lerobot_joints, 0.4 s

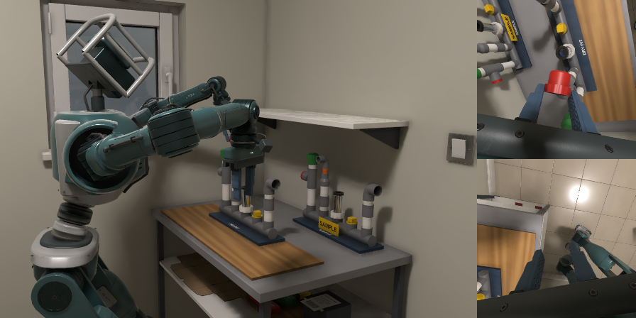R joints 121 59 -107 114 -71 93 105, 397 -257 291, 0 1 -100, -78 -62 0, 39. L joints 112 62 -87 95 -85 94 107, 502 333 366, 31 -6 -95, -90 29 -31, 37. Torso joints 374. Base. Camera 128 -1347 568, 23 96 -17, 97 -23 1
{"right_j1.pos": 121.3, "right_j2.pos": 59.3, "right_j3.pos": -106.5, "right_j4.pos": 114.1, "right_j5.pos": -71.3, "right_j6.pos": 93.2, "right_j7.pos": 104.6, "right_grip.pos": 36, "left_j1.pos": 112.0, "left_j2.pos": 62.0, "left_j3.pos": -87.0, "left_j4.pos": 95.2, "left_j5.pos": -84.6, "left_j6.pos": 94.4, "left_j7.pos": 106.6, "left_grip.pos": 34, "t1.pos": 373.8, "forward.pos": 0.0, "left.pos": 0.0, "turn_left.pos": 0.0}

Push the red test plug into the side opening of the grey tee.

{"right_j1.pos": 121.3, "right_j2.pos": 59.3, "right_j3.pos": -106.6, "right_j4.pos": 114.1, "right_j5.pos": -71.3, "right_j6.pos": 93.2, "right_j7.pos": 104.6, "right_grip.pos": 36, "left_j1.pos": 112.3, "left_j2.pos": 67.3, "left_j3.pos": -83.9, "left_j4.pos": 76.1, "left_j5.pos": -76.8, "left_j6.pos": 103.1, "left_j7.pos": 98.8, "left_grip.pos": 25, "t1.pos": 373.8, "forward.pos": 0.0, "left.pos": 0.1, "turn_left.pos": 0.0}
